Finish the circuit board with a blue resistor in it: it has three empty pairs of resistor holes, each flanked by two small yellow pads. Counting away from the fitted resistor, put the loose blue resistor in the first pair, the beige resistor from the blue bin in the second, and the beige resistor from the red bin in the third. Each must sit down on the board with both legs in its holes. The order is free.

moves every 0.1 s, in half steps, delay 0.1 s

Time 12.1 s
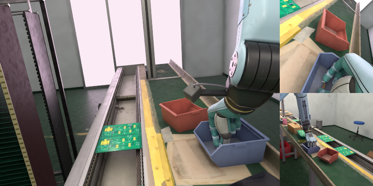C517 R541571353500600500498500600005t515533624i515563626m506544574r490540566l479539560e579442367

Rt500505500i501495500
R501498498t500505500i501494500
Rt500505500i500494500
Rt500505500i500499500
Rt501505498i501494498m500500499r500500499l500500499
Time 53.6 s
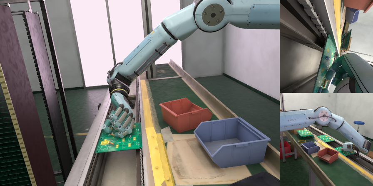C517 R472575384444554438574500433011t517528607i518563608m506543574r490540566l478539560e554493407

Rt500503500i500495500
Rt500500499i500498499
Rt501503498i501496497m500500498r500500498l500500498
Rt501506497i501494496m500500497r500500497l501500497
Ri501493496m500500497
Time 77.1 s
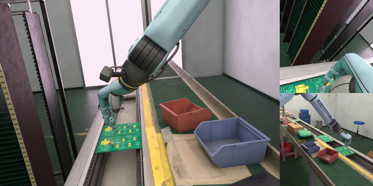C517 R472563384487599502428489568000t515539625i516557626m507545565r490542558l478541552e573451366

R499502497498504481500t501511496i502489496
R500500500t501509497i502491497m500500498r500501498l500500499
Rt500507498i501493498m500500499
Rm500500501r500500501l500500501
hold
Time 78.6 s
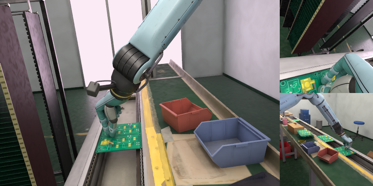C517 R472572384500600500429500571000t515539625i516556626m507545565r490542558l478541553e566458375

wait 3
Rt500506498i501494498m500499501r500500501l501499501
Rt500502499i500498499m500500502r500500502
Rt500493500i499506499m500501504r500499504l500500502
Rt500487500i499512499m500500505r500500504l501498504
Rt500485500i499513500r500498506l500499506
Ri499511500r500498504
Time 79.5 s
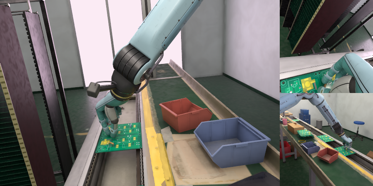C517 R472572384500600500429500571004t515534624i516561625m507545569r490542562l479540555e566458375

Rt499494500i499506500m500500502r500499503l500500502
Rt499499500i499504500
Rt500501500m500500502
Ri499500500
Rt500502500i500501500m500499502
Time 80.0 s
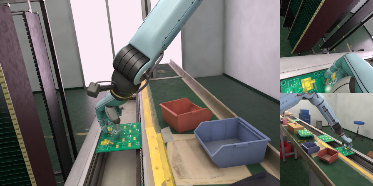C517 R472572384500600500429500571020t515524624i515573625m507544572r490540566l479539560e566458375

Rt500506499i501495499m500499500r500500499l500500499
Rt501510498i502490498m500500497r500500497l500500497
Rt501511497i502489498m500500497l501500497
Rt501507498m500500497r500500497l501501497
Rt499491502i499505502m499500502r500500502l500500502
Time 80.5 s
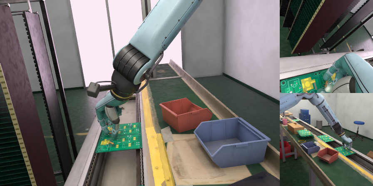C517 R472572384500600500429500571006t516533623i516564624m507544571r490540564l479539557e566458375

Ri498508503r500500502l500500502
Ri498509502m500500502
Rm500500502r500500501l500500502
Rt500499500i499503500l500500501
hold
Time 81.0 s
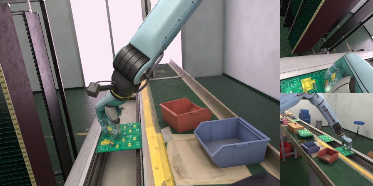C517 R472572384500600500429500571018t515525625i515571626m506543573r490540565l479539559e566458375

Ri499500500
hold
R502498501497500503500i500499500
R502498501493500506500i500498500
R504498502491500509500e508490493
R505498503488500512500i500498500
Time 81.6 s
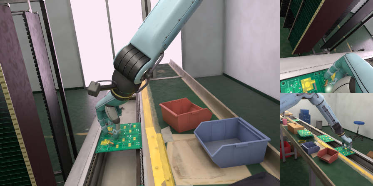C517 R472572384499600499429500571018t515525624i514571626m506543574r490540566l479539559e566458376

R505498503487500514500
R505498503484500515500i501497499
R504498502484500515500
R505496503486500516500i500499500
R504496502487500514500
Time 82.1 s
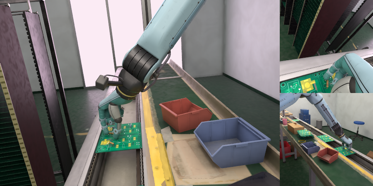C517 R472572385489599489429500570016t515525624i515568625m506543574r490540566l479539559e568455373

R505496503487500514500
R505498503488500512500
R504498502489500510500
R504498502491500509500
R504498502491500509500
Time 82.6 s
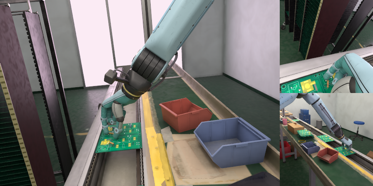C517 R472572385481596480429500570017t515525624i515569626m506543574r490540566l479539559e571456364

R504498500494500508500
hold
R502500501
R500502500i500500499
R500502500
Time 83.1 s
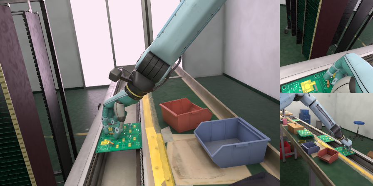C517 R473572385476594476429500570017t515525624i515569626m506543574r490540566l479539559e572460354

R499502502
R497502503
R497502503500500500500t500501500i500500501
R497502503
hold
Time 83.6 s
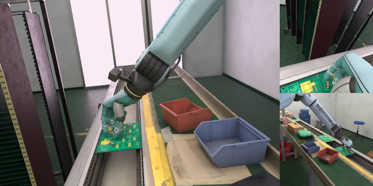C517 R472572385476594476429500570017t515524624i515569625m506543574r490540566l479539559e572460355

hold
hold
Rt499502500
hold
Ri499501500
R502498501
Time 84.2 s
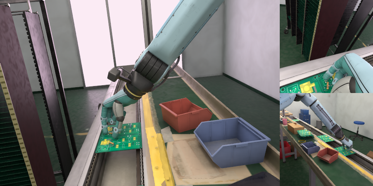C517 R472572385476594476429500570016t515524625i515568626m506543574r490540566l479539559e571460356

R502492501i499501499
R502476501
R500452500
R500440500t500499500i500500501
R502452501
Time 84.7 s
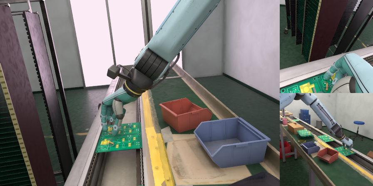C517 R472569385476594476429500570015t515526624i515569625m506543574r490540566l479539559e572457359

hold
Ri500499500
hold
hold
hold
